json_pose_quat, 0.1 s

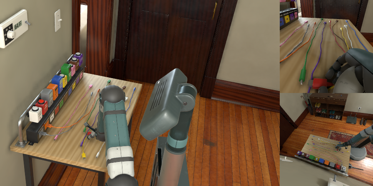R 256 -591 -2, 56 -26 -79, -44 -90 -1, 10, tips 18 29 106, 18 65 108, 7 43 74. Base. Camera 95 799 1216, -4 -83 -55, -99 -2 11
{"arm": {"position": [0.256, -0.591, -0.002], "rotation": [0.068, 0.921, -0.216, 0.319], "gripper": 0.010, "thumb": [0.018, 0.029, 0.106], "index": [0.018, 0.065, 0.108], "middle": [0.007, 0.043, 0.074]}, "base": [0.000, 0.000, 0.000]}

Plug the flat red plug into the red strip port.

{"arm": {"position": [0.259, -0.592, -0.003], "rotation": [0.070, 0.922, -0.211, 0.317], "gripper": 0.014, "thumb": [0.016, 0.025, 0.107], "index": [0.018, 0.064, 0.108], "middle": [0.006, 0.044, 0.073]}}
